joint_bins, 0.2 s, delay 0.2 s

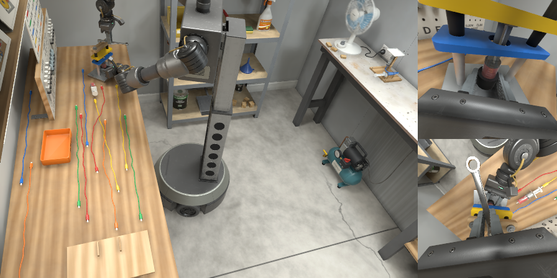R joints 111 21 -120 97 -66 17 -14, 548 -192 1079, 0 -1 -100, 3 100 -1, 13. L joints 55 -8 -116 60 25 -37 -101, 601 -191 887, 76 -56 -33, -59 -81 0, 40. Torso joints 839. Base. Camera 42 1392 2050, -6 -68 -73, -99 -4 12

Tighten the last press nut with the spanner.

132 126 119 125 135 133 77 16 128 128 128 129 128 127 128 58 127 128 128 128
